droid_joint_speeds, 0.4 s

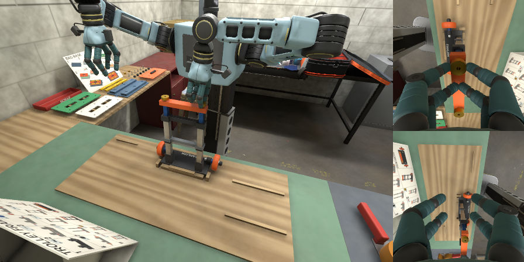R joints 119 43 -96 94 113 -103 -141, 464 -187 440, -2 0 -100, -97 -22 1, 40, tips 18 -28 131, 19 28 131, -19 28 131, -19 -28 131. L joints 120 50 -101 124 -67 85 83, 368 126 362, 1 -8 -100, 98 18 0, 22, tips 19 19 130, 19 -19 131, -19 -6 126, -19 7 127. Torso joints 810. Base. Camera 876 408 652, -71 -39 -58, -50 86 3

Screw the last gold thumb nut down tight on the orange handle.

[0.00, 0.00, 0.00, 0.00, 0.00, 0.00, 0.00, 0.64, 0.000, 0.000, 0.000, 0.000, 0.000, 0.000, 0.000, 0.000, 0.000, 0.000, 0.000, 0.000, -0.23, 0.01, 0.24, 0.00, 0.04, 0.24, -2.11, 0.93, 0.000, 0.000, 0.000, 0.000, 0.000, 0.000, 0.000, 0.000, 0.000, 0.000, 0.000, 0.000, -0.001, 0.000, 0.000, 0.000]
